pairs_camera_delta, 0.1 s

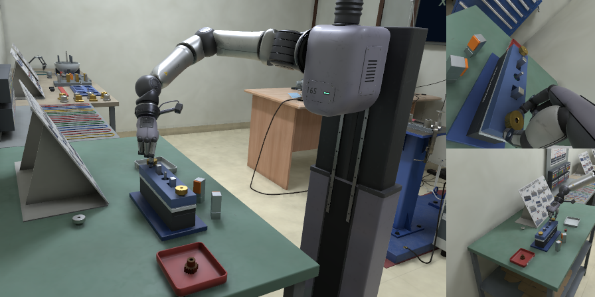R -187 33 941, -5 95 31, 12 31 -94, 12, tips 12 23 104, 12 57 105, 6 38 53, -8 36 47. Base. Camera 436, 5 -95 -31

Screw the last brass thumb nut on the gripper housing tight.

position x=+0 y=+0 z=+1 rotation rx=+0.5 ry=-5.3 rz=-1.3 grip=+2 thumb thumb_x=+0 thumb_y=-2 thumb_z=+0 index index_x=+0 index_y=+2 index_z=+0 middle middle_x=+0 middle_y=+0 middle_z=+0 ring ring_x=+0 ring_y=+0 ring_z=+0 | base forward=+0 left=+0 turn_left=+0.0
